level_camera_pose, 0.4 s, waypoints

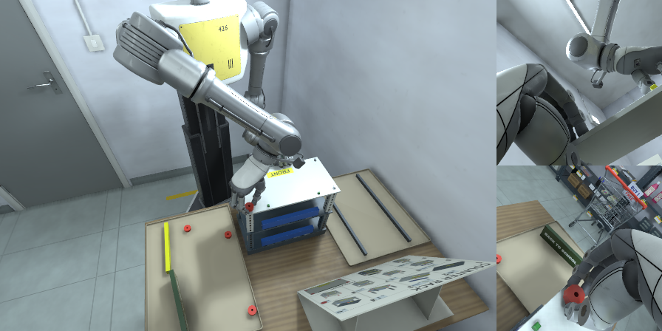R -11 598 438, 0 100 1, -81 0 -59, 18, tips 16 34 134, 26 68 135, 6 67 135, -11 45 62. L 102 600 597, 28 9 -96, -3 100 9, 25, tips 11 -2 133, 22 -42 120, 5 -43 116, -11 -41 117. Base. Camera 871, -2 71 71, 100 2 0
R497649360500600501419500441018t500500500i500500500m500500500r500500500 L526650399528509404497600509025t500500500i500500500m500500500r500500500 B500500500

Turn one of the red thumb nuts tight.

R497650359500600500402500521003t500515495i498491497m500493497r500501499 L526651399527509404497600509024t500501500i500501500r499500496
